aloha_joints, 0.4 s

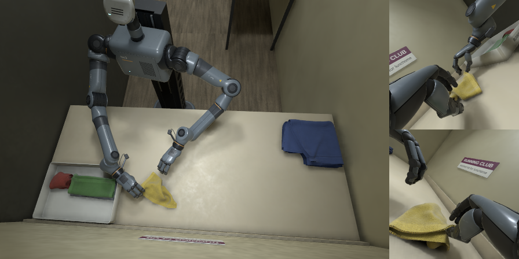R joints 57 8 -43 50 92 -29 -50, 713 151 68, 25 48 -84, 40 74 54, 17, tips 17 30 124, 25 63 125, 6 65 125, -14 62 121. L joints 6 75 -41 111 -39 -17 107, 563 240 78, 50 -16 -85, -81 25 -53, 40, tips 17 -18 124, 26 -75 125, 6 -75 125, -15 -75 121. Torso joints 642. Base. Camera 745 504 1196, -36 -13 -92, -26 96 -4
[0.106, 1.301, -0.722, 1.941, -0.682, -0.304, 1.870, 0.42, 0.017, -0.018, 0.124, 0.026, -0.075, 0.125, 0.006, -0.075, 0.125, -0.015, -0.075, 0.121, 1.000, 0.145, -0.758, 0.879, 1.600, -0.499, -0.878, 0.17, 0.017, 0.030, 0.124, 0.025, 0.063, 0.125, 0.006, 0.065, 0.125, -0.014, 0.062, 0.121, 0.642, 0.000, 0.000, 0.000]

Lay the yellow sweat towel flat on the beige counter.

[0.106, 1.301, -0.723, 1.941, -0.682, -0.305, 1.870, 0.42, 0.017, -0.019, 0.124, 0.026, -0.076, 0.125, 0.006, -0.075, 0.125, -0.015, -0.076, 0.121, 0.978, 0.156, -0.749, 0.901, 1.606, -0.497, -0.896, 0.06, 0.017, 0.036, 0.123, 0.025, 0.059, 0.124, 0.006, 0.060, 0.125, -0.014, 0.057, 0.121, 0.642, 0.000, 0.000, 0.000]
